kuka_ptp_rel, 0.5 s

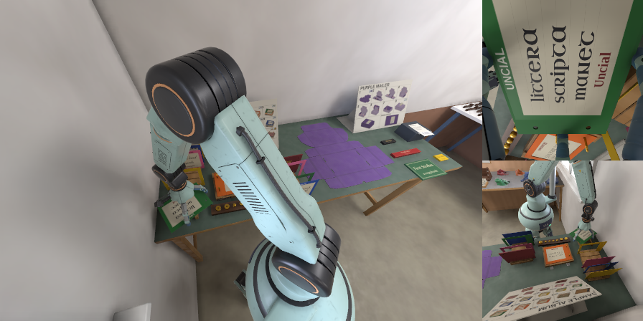R joints -14 28 118 -3 28 49, 409 108 79, 0 0 -100, 85 -53 0, 142, tips 0 -89 142, 78 45 142, -76 44 143. Torso joints 302. Base. Head -43 50. Camera 27 157 731, 47 -45 -76, -69 -73 0

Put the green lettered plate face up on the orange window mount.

PTP_REL {A1 2.81, A2 -11.01, A3 7.30, A4 0.88, A5 3.75, A6 -52.83}
SET_middle({middle_x -0.5, middle_y -1.4, middle_z 0.3})
